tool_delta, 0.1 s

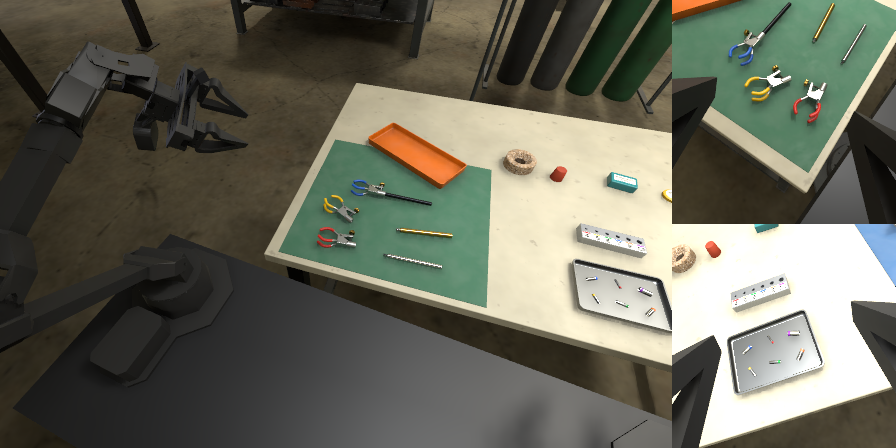R 615 349 175, 29 58 76, 92 7 -40, 66. L -163 341 483, 75 62 20, 12 17 -98, 66. Camera 639, 0 78 63, 100 0 0

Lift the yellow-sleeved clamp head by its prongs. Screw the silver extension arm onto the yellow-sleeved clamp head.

R500500500500500500500
